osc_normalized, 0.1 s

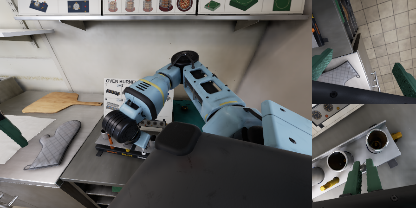R 337 -281 119, 7 -43 -90, -99 -15 0, 10. L 431 31 339, 0 0 -100, 0 100 0, 110. Base. Head -55 36. Camera 119 -72 538, 46 -66 -59, -82 -57 0

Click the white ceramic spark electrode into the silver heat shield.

[0.004, 0.003, -0.018, 0.000, 0.000, 0.000, 1.00, 0.000, 0.000, 0.000, 0.000, 0.000, 0.000, -1.00, 0.000, 0.000, 0.000, 0.000, 0.000]
